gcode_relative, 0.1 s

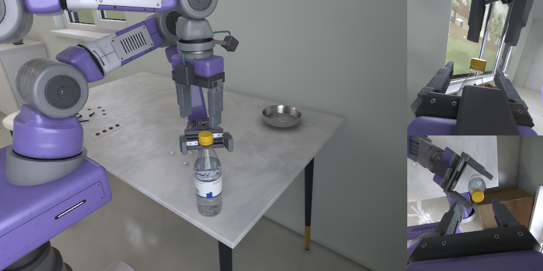R 283 348 262, 0 0 -100, 100 0 0, 70. L 291 356 186, 68 -66 31, -70 -71 2, 90. Camera 645 -51 510, -58 65 -48, 76 64 -5

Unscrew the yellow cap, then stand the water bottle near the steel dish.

T2 G91 G1 X0.9 Y-0.9 Z-6.3 A1.6 B2.4 C1.0 S90.2
